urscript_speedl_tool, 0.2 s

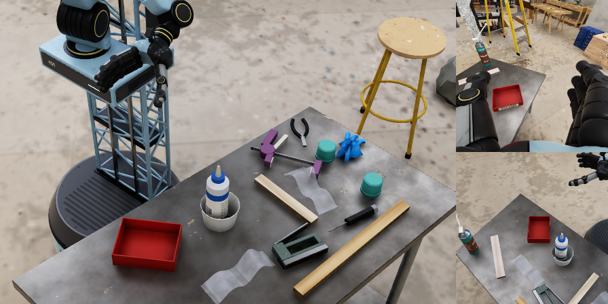R -221 1129 1389, -39 32 -86, -91 -3 41, 152, tips 0 -89 176, 30 86 179, 0 86 179, -30 86 179. Camera 1553, 3 70 72, 100 -4 0

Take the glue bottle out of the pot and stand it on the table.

speedl(in_tool([-0.120, -0.128, -0.007, 0.41, -0.38, -0.27]), a=5)
rq_move(30)
set_thumb([0.000, 0.032, -0.003])
set_index([0.000, -0.033, -0.003])
set_middle([0.000, -0.033, -0.003])
set_ring([0.000, -0.033, -0.003])
